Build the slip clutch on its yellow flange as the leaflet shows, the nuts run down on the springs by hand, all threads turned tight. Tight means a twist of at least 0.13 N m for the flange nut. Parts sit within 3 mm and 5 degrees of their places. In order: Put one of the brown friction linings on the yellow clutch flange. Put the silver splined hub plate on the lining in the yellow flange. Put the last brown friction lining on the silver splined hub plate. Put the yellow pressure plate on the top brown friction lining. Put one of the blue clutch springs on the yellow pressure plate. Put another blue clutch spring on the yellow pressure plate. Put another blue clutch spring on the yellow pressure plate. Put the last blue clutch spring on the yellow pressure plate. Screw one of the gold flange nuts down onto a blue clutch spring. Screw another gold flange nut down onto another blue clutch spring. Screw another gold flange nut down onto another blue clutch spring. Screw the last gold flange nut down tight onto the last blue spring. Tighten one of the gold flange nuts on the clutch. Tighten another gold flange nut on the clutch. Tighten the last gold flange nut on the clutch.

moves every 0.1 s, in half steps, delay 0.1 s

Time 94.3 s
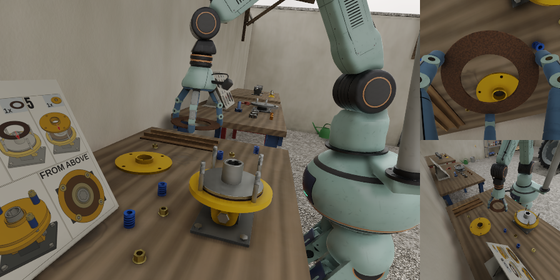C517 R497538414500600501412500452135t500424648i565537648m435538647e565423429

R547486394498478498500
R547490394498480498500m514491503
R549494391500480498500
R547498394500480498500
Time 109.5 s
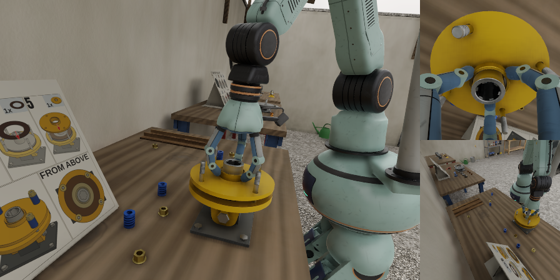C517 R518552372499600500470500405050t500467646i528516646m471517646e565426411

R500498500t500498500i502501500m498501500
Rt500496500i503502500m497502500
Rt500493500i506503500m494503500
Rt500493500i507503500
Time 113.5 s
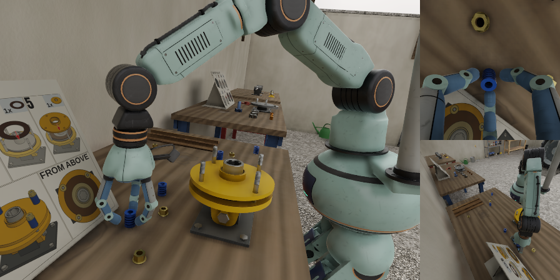C517 R468576358500600500506500400039t500472647i524514647m476514647e532467396

Rt500508499i494496499m506497499
Rt500505499i497498499m504498499
Rt500505499i494496498m507496498
Rt500504500i496498500m504498500
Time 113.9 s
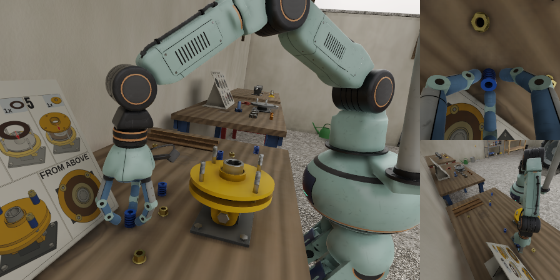C517 R468576358500600500506500400030t500478646i520512646m480512646e532467396

Rm503498501
Rt500504501i498499501m503498501
Rt500503500i496498500m503498500
Rt500503499i496498499m504497498
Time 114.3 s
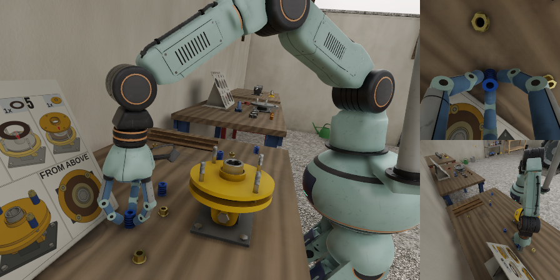C517 R468576358500600500506500400021t500482647i517510647m484509647e532467396

Rt500506497i492495496m508495496
Rt500509496i489493494m512494494
R500496500m511495495
R500482500
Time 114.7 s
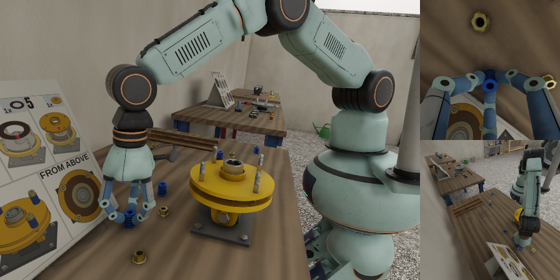C517 R468576358500600500506500400017t500484646i515509646m486508646e532467396

R500466500
R500460500
R500464500
R500478500
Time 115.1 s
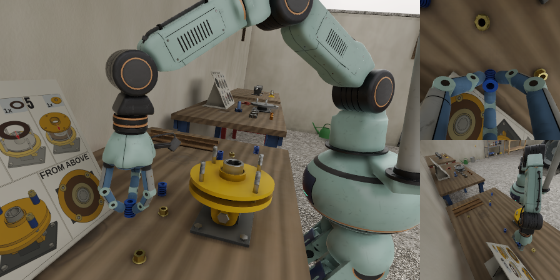C517 R468568358500600500506500400017t500484646i515509646m486508646e534463397

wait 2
R500500500
hold
R504492501498502502500
R511476502497506505500
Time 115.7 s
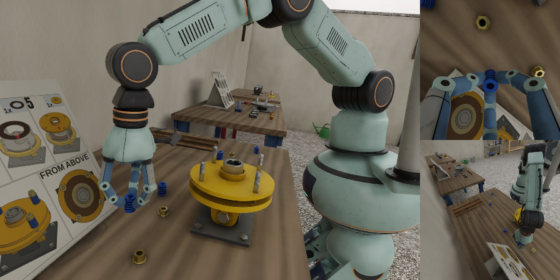C517 R468567358499600500506500400017t500484646i515509646m486508646e534461397

R525456503495508507500
R542438504492510514500
R556426506491514516500
R567418508492518512500
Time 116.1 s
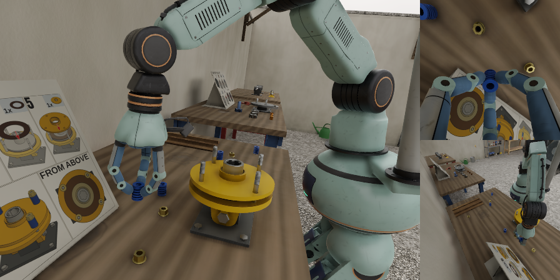C517 R474556359491600495499495400017t500484646i515509646m486508646e545445402

R571418509495518505500
R575416508499518496500
R573422509504518487500
R566432506507516482500
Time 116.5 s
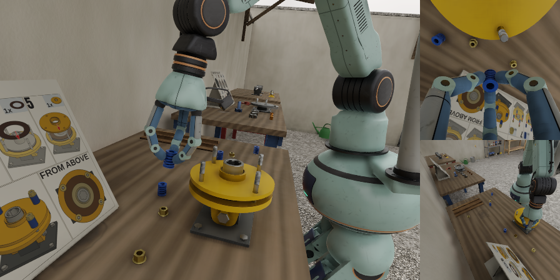C517 R490538361488599494486492401017t500484646i515509646m486508646e560429409

R554454504509514480500
R539480503507512482500
R523496502506508489500
hold
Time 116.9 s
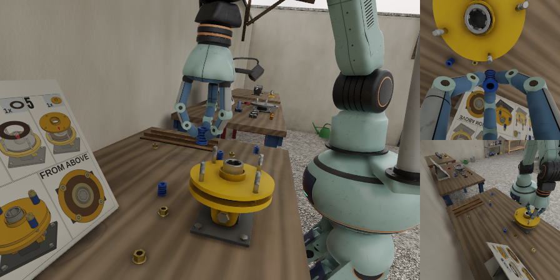C517 R501530362500600499475499403017t500484646i515509646m486508646e563427409

hold
R500500500500500498500
hold
hold
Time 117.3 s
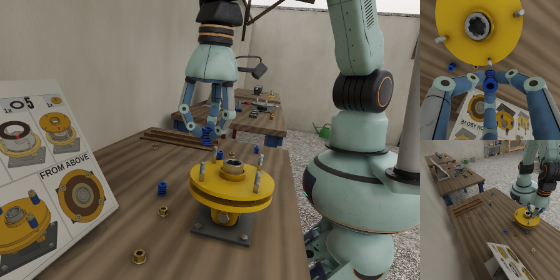C517 R502530362501600500475500403017t500484646i515509646m486508646e563427409

hold
hold
R498502500
hold
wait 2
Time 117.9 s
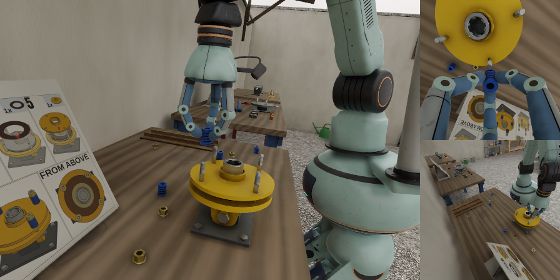C517 R501530362502600500475501403017t500484646i515509646m486508646e563427409

R500516500
R500534500502500500500
R500536500
R498530500
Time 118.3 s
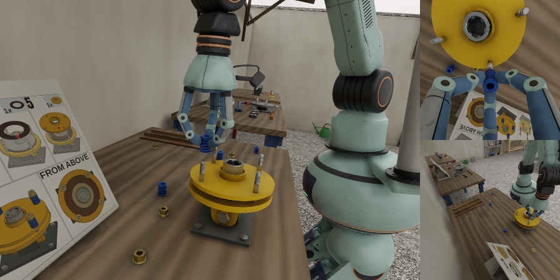C517 R501536362502600501475501403017t500484646i515509646m486508646e561429408

R500524502
R500524500
R500534500
R500546500
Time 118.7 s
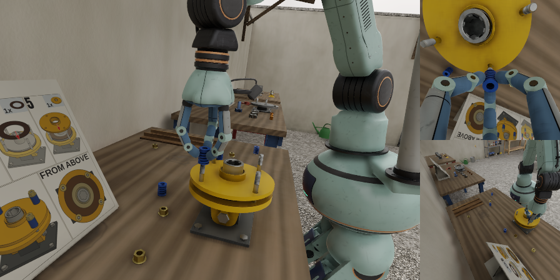C517 R501542362502600501475501403017t500484646i515509646m486508646e558431406

R500544500
R500534500
R500518500
hold
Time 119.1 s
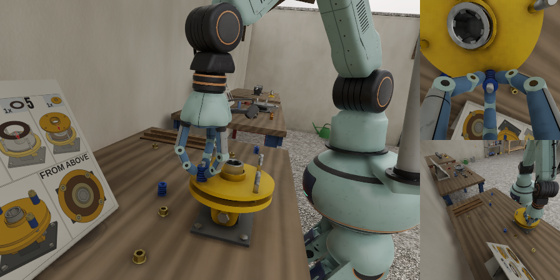C517 R501550362502600501475501403017t500484646i515509646m486508646e555434404

R500500500
hold
Rt500505498i493495497m507496497
Rt500502499i498498499m502499499
